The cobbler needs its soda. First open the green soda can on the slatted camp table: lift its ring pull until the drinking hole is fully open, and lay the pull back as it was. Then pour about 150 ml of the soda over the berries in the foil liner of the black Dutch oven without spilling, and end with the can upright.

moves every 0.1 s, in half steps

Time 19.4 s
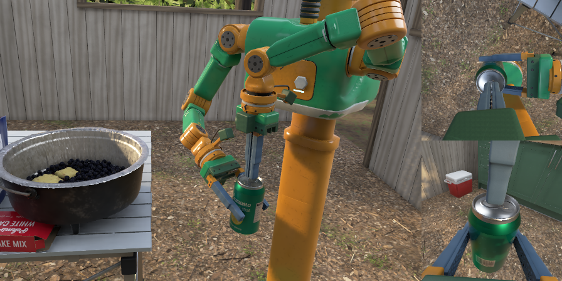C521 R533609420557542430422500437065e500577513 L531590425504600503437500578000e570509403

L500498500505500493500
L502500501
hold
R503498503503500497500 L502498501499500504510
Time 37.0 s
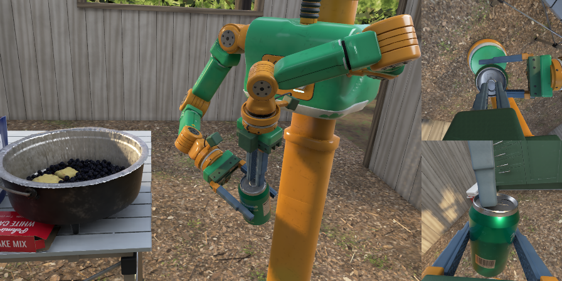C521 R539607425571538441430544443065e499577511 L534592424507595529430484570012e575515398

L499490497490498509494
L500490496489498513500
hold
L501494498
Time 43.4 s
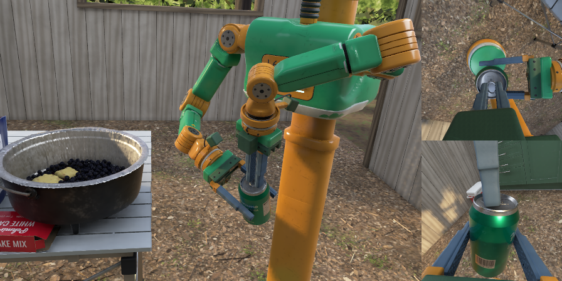C521 R539607425572538442430544443065e499577511 L533592423507595531430483569012e575517398

L502498501
L501496498
L501496498
hold
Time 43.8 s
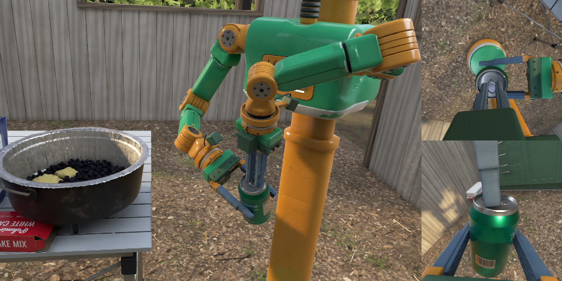C521 R539607425572538442430544443065e499577510 L533592423507595531430483569012e575517398

hold
L503498503
L505496504
L505496504
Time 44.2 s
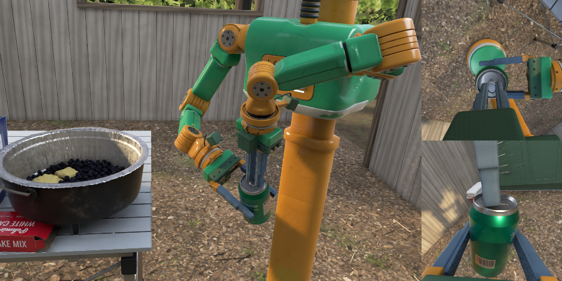C521 R539607425572538441430544443065e499577511 L533592423507595531430483569012e576517398

hold
L504500501500500500497
hold
L501500503500500500497
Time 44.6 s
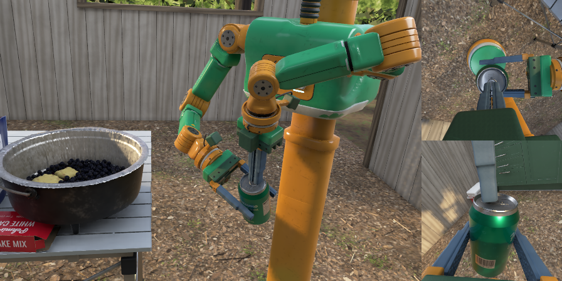C521 R539607425572538442430544443065e499577511 L534591423507595531430483569002e576516398

hold
hold
L503498503
L505496504499500502500
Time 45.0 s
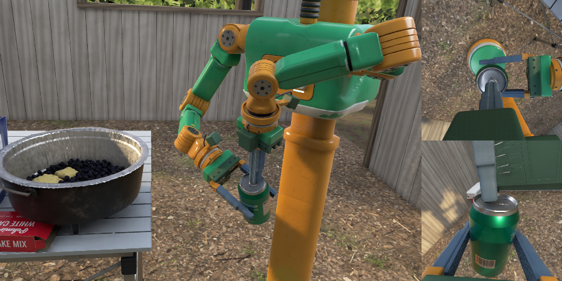C521 R539607425572538442430544443065e499577511 L534591423507595531430483569000e576516398

hold
hold
hold
L500498500503500499515
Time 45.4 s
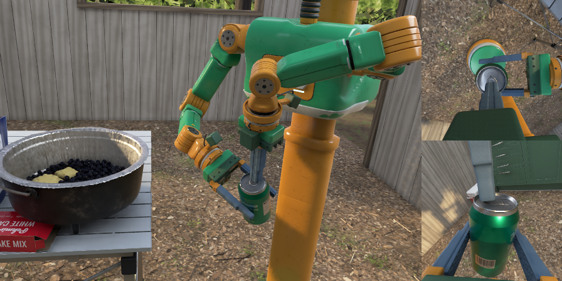C521 R539607425572538442430544443065e499577510 L534591424506595530430482569000e577516398

L499496497503500497500
L499498497504502495500
L498500499504502495500
L499502502503502497500
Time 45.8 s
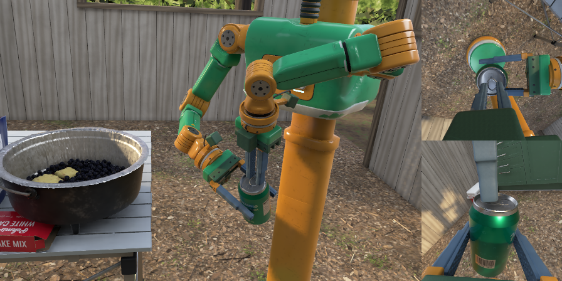C521 R539607425572538442430544443065e499577510 L533590423509594533430482569015e575517398

L501502503
L505504504500500500500
L505506504
L504508506
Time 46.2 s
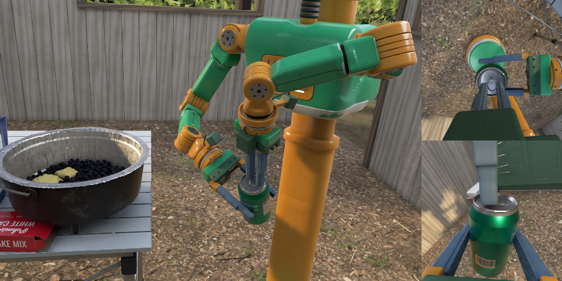C521 R539607425572538442430544443065e499577510 L533591423510594534430482570015e575518398

L502508505
L503506503
hold
hold
